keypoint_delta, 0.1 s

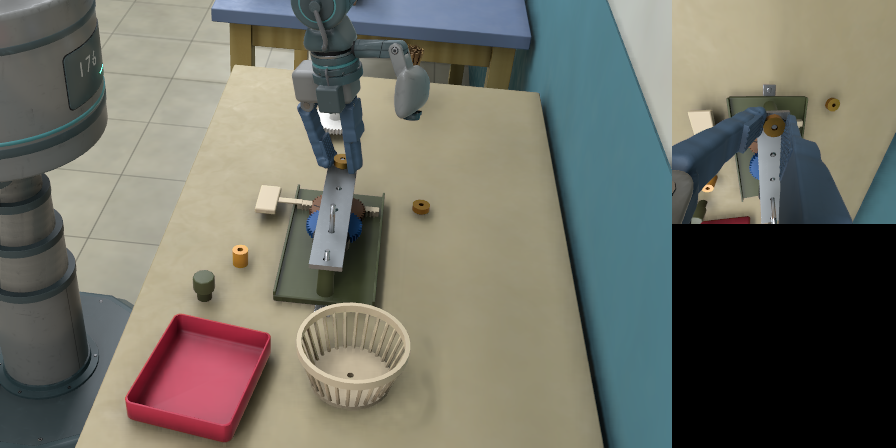R 57 690 1066, 19 98 -7, 92 -20 -34, 24. Camera 771, 3 60 80, 100 -5 0

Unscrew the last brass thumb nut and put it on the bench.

R500500497523496500481505526
